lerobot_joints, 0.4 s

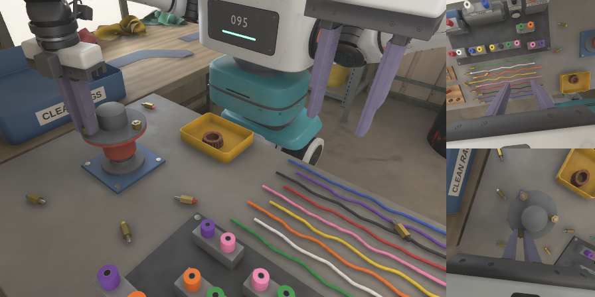R joints 108 18 -95 72 -74 97 -145, 526 -90 987, 0 0 -100, -32 95 0, 16. L joints 142 60 -108 98 120 -114 40, 379 340 1118, 0 0 -100, 0 -100 0, 56. Torso joints 291. Base. Camera 740 432 1326, -62 -49 -62, -63 77 2
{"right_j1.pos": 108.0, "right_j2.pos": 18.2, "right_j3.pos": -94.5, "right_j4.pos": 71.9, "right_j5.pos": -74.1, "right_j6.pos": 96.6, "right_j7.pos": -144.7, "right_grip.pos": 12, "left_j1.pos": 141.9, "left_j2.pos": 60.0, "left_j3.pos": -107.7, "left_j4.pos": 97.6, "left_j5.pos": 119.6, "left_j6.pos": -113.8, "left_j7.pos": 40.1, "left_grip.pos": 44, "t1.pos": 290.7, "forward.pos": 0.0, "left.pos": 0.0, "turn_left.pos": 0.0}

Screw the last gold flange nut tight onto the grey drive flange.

{"right_j1.pos": 110.8, "right_j2.pos": 18.0, "right_j3.pos": -99.6, "right_j4.pos": 72.6, "right_j5.pos": -70.7, "right_j6.pos": 93.3, "right_j7.pos": -94.9, "right_grip.pos": 0, "left_j1.pos": 141.9, "left_j2.pos": 59.7, "left_j3.pos": -107.7, "left_j4.pos": 97.3, "left_j5.pos": 119.7, "left_j6.pos": -113.9, "left_j7.pos": 40.0, "left_grip.pos": 44, "t1.pos": 289.5, "forward.pos": 0.0, "left.pos": 0.0, "turn_left.pos": 0.0}
